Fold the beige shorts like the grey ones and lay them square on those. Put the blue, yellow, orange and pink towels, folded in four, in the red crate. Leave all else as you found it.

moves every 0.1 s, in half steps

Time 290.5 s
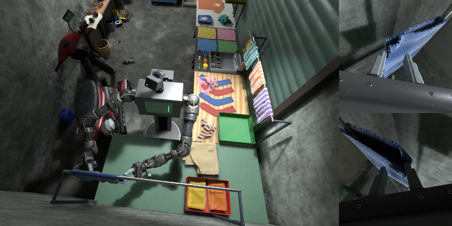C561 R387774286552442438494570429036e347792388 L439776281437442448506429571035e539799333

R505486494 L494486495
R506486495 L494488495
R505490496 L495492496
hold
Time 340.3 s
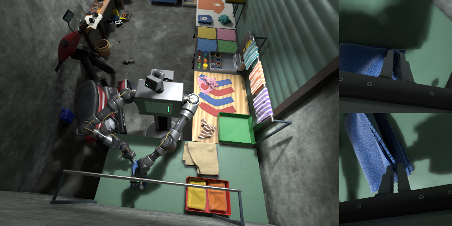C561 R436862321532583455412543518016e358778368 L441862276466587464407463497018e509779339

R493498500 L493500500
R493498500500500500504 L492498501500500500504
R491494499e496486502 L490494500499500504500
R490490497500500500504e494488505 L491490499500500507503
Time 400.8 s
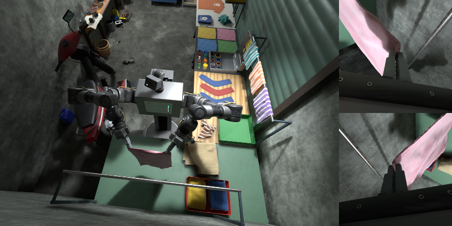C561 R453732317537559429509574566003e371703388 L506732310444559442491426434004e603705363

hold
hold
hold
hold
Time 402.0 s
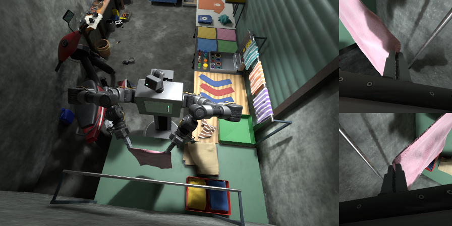C561 R453732317537559429509574566003e371703388 L506732310444559442491426434004e603705363

hold
hold
R496504502503496500500 L495506514502496501500
R489510505504490498500 L490514527504492501500
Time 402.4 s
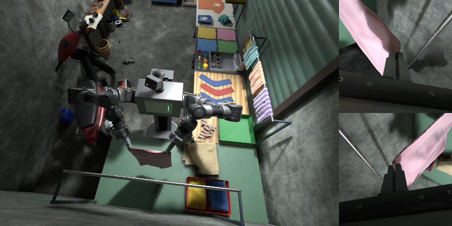C561 R453733317538560430508574567003e371703388 L506733311445559441493426433004e603705363

R480516507507484498500 L481522543506486499500
R473522510508480499500 L474528553508482499500
R472526512508478499500 L472534556510480500500
R475528511510478497500 L477536552510480500500
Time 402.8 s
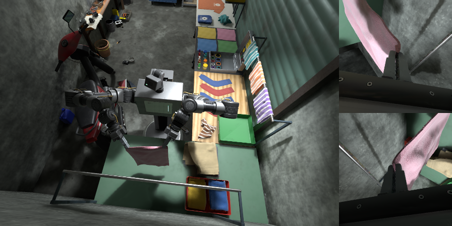C561 R447738319548563439499570572003e363711388 L501739322453563438501430428004e596699364

R479528512511478498500 L483536544510480500500
R481528513511478498500 L485536538512480501500
R481528513510486500500 L481538533512488501500e459478505
R479530515510494500500 L480540530510496503500
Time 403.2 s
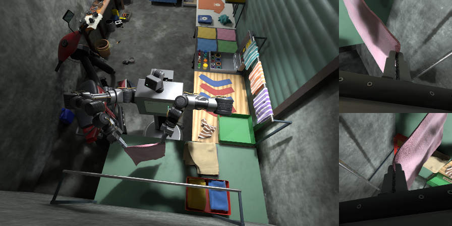C561 R443744321556567451490564576003e356718389 L496747329459567438510435424004e586693366

R481532519510498500500 L482540529510500503500
R485534521510498500500 L484542528510500503500
R485536524510498500500 L485542524510500503500
R484536525512500501500 L486542519510502503500
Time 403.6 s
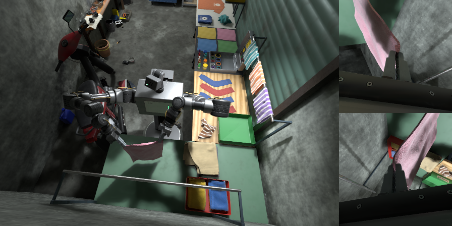C561 R440751326557570456490559580003e353722391 L493756335457570443511441420004e581693363

R486530522509500501500 L488536513509502501500
R493520517506500502500 L492524507
R497510510 L498514503503500500500
L500504503
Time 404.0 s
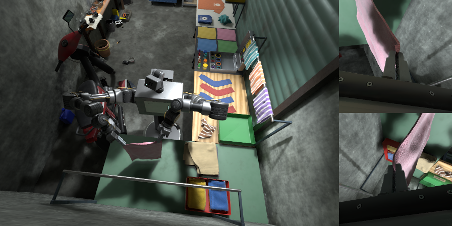C561 R438755329556572459489556582003e351724392 L491760336457572445511444418004e579695360

hold
R500500500
hold
L500500500502500501500
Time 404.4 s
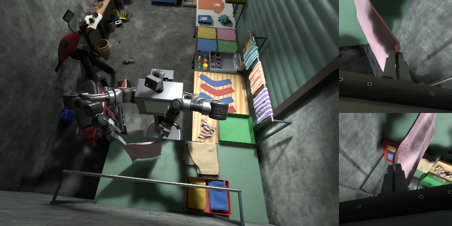C561 R438755329556572459489556582003e351725392 L491760336457572445511444418004e579695360

hold
hold
hold
hold
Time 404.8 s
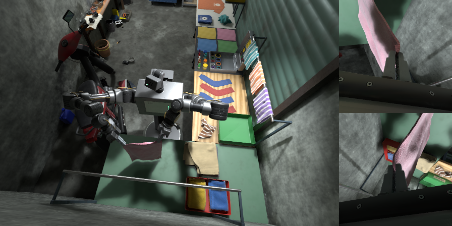C561 R438755329556572459489556582003e351725392 L491760336457572446511444418004e579695360

hold
hold
hold
hold
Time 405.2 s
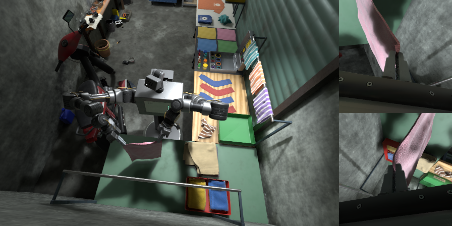C561 R438755329556572459489556582003e351725392 L491760336457572446511444418004e579695360

hold
hold
hold
hold
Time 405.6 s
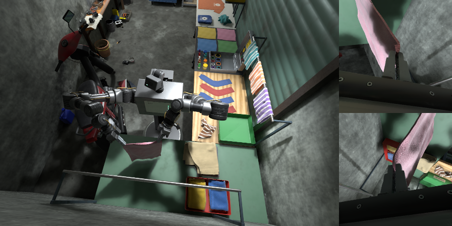C561 R438755329556572459489556582003e351725392 L491760336457572446511444418004e579695360

hold
hold
hold
hold
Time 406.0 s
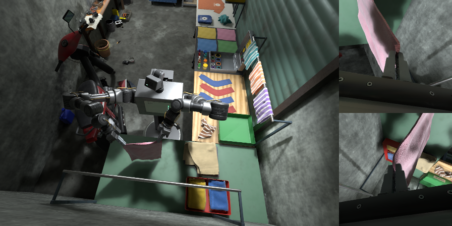C561 R438755329556572459489556582003e351725392 L491760336457572446511444418004e579695360

hold
hold
hold
hold
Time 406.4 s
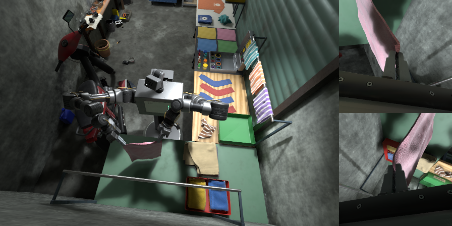C561 R438755329556572459489556582003e351725392 L491760336457572446511444418004e579695360

hold
hold
hold
hold
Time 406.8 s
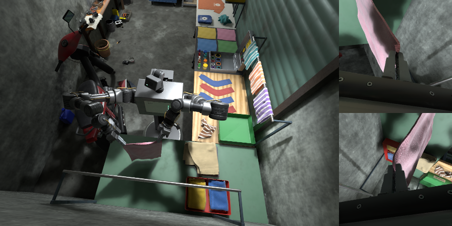C561 R438755329556572459489556582003e351725392 L491760336457572446511444418004e579695360

hold
hold
hold
hold
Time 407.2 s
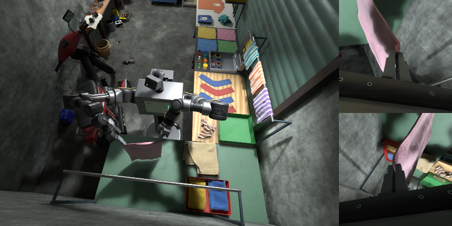C561 R438755329556572459489556582003e351725392 L491760336457572446511444418004e579695360

hold
hold
hold
hold
R499502504502500501500e500492507 L501502506501500498500
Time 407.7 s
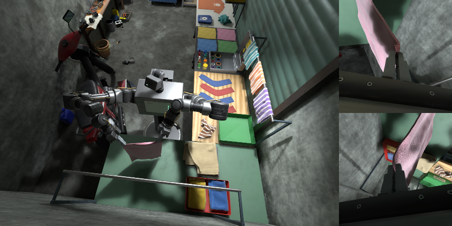C561 R438755329556572459489556582003e351725392 L491760336457572446511444418004e579695360

R499506512503500502500 L499506512504498498500
R497510518505502504500 L498512516506498499500
R497516520508502503500 L499516519508498499500
R498518516508502503500 L498518516510498497500
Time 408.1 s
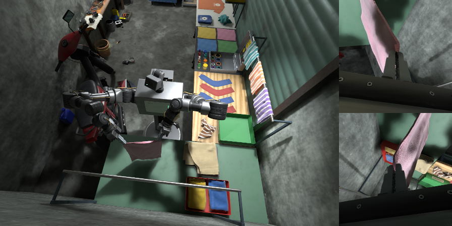C561 R438756331554574460489554584003e351723394 L491762338458574447511446416004e577695360

R499520509506502505500 L500518510507498498500
R499522504 L500522503506498499500
R500522500 L500524500503500500500
R501522496 L501522498
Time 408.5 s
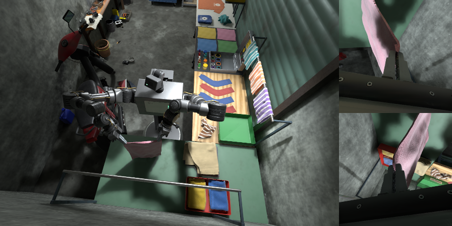C561 R438761333552576462489550586003e351724393 L491766340459576450512450414004e575696358

R501520491 L502520494497500500500
R501516481497500498500 L503516480494500501500e499508492
R505514469492498497500 L505514466493502500500
R505514459492498497500 L506512458493502500500
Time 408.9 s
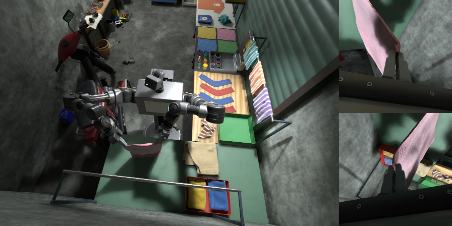C561 R438764330553575461489552585003e350727391 L491770337459575448511448415004e575698356

R507514453492500497500 L509516454492500501500
R507520453490500497500 L509522454489500502500
R505528456488498496500 L506528458487502501500
R503534458486498495500 L505532459486502499500
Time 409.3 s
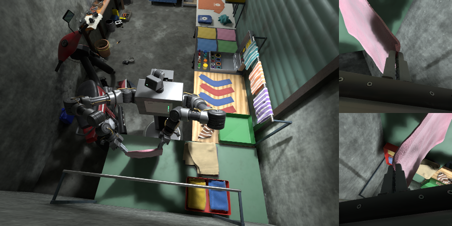C561 R440769320555571456489558581003e351731386 L493775327458571443510442419004e576704350

R503538458485500497500 L506536458486500499500
R505542456487500498500e500526483 L506542455487500501500
R506544455488500499500 L507546453488500499500
R507546453488500499500 L510548453488500499500
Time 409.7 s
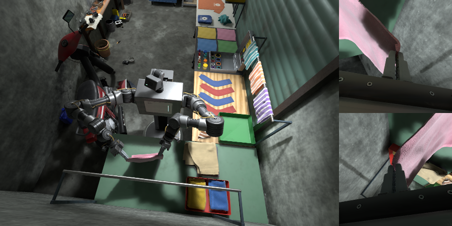C561 R440778311557566451490565575003e351737382 L494783318458566437510435425004e576714343

R507550453488500499500 L507548453488500499500
R505552452490500497500 L507550453488500499500
R505552452490500497500 L505552452488500499500e508560471
R505550452490500497500 L507552453491500499500
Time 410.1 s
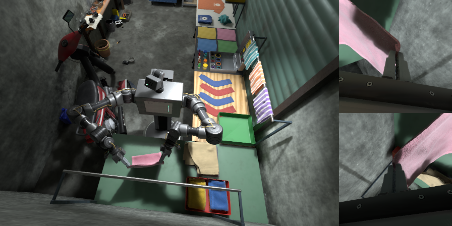C561 R442788301558561446491571570003e353745376 L495794308458561433509429430004e577726336

R507548453490502500500 L507550453491500499500
R509548454491502499500 L507548453493500500500
R507548453493500500500 L507548453493500500500
R505548452493500500500e515532476 L507548453493500500500
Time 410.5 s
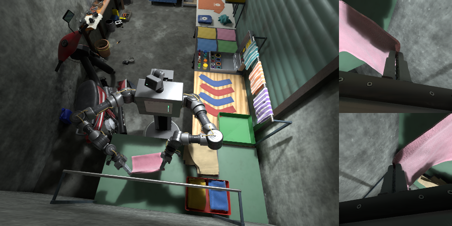C561 R443797292558558443491574566003e355753371 L496803299459558430509426433004e582741332

R505548452493500500500e519530474 L507548453493500500500
R506548455494500498500e516534477 L507546453493500500500
R506546455494500498500e520534475 L506544455493500500500
R505538462 L505536462
